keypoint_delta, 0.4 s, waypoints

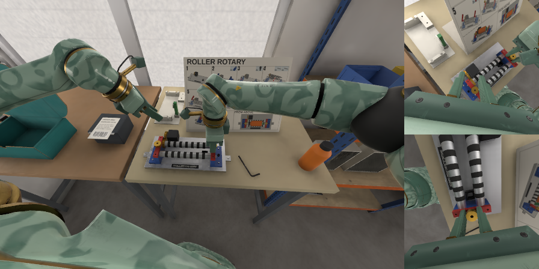R 36 406 297, 2 100 0, -1 0 100, 24. L -151 309 354, 41 87 28, 58 -1 -81, 32. Base. Head 20 49. Camera 488, 0 76 65, 100 0 0

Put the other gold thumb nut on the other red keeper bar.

R501501503482500533515499470 L500500500499501500499501500 E500500
